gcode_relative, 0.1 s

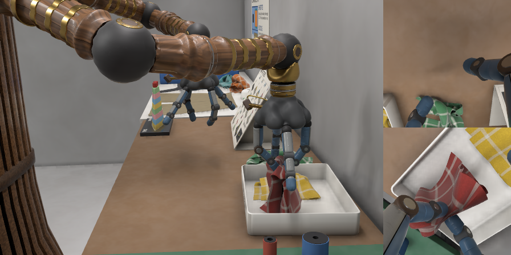R 748 -195 143, 0 0 -100, 100 1 0, 1, tips 0 -12 175, 116 0 177, 0 8 172, -129 0 171. L 540 247 164, 1 0 -100, -65 76 -1, 70, tips 0 45 179, 146 0 158, 0 -45 179, -146 0 157. Base. Camera 589 -1220 522, -6 97 -26, 100 5 -4

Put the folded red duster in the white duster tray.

T1 G91 G1 X1.9 Y-0.1 Z-0.9 A0.0 B0.0 C0.0 S0.0
T2 G91 G1 X0.0 Y0.0 Z0.0 A0.0 B0.0 C0.0 S70.2
